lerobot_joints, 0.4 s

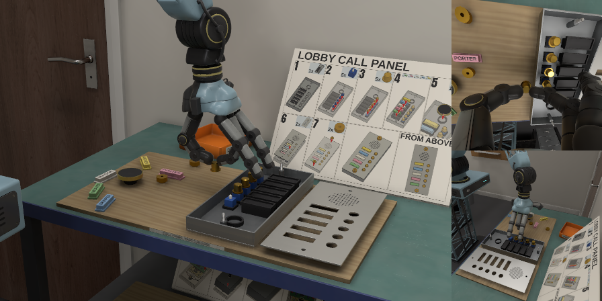R joints 5 32 -15 114 5 33 69, 627 -204 84, 0 -10 -100, -1 -100 10, 9, tips 0 -18 158, 30 105 171, 0 14 160, -30 107 170. Torso joints 529. Camera -432 -747 557, 84 41 -35, 44 -90 1
{"j1.pos": 5.3, "j2.pos": 31.9, "j3.pos": -14.8, "j4.pos": 114.1, "j5.pos": 4.6, "j6.pos": 33.0, "j7.pos": 68.9, "grip.pos": 6, "thumb_x.pos": 0.0, "thumb_y.pos": -18.5, "thumb_z.pos": 158.1, "index_x.pos": 30.3, "index_y.pos": 105.3, "index_z.pos": 170.9, "middle_x.pos": 0.0, "middle_y.pos": 14.1, "middle_z.pos": 160.2, "ring_x.pos": -30.3, "ring_y.pos": 107.4, "ring_z.pos": 170.2, "t1.pos": 528.8}

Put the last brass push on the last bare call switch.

{"j1.pos": 13.7, "j2.pos": 31.8, "j3.pos": -12.6, "j4.pos": 116.8, "j5.pos": 4.3, "j6.pos": 30.2, "j7.pos": 63.0, "grip.pos": 0, "thumb_x.pos": 0.0, "thumb_y.pos": -16.4, "thumb_z.pos": 156.8, "index_x.pos": 30.3, "index_y.pos": 105.2, "index_z.pos": 171.0, "middle_x.pos": 0.0, "middle_y.pos": 10.5, "middle_z.pos": 158.3, "ring_x.pos": -30.3, "ring_y.pos": 107.3, "ring_z.pos": 170.3, "t1.pos": 528.9}
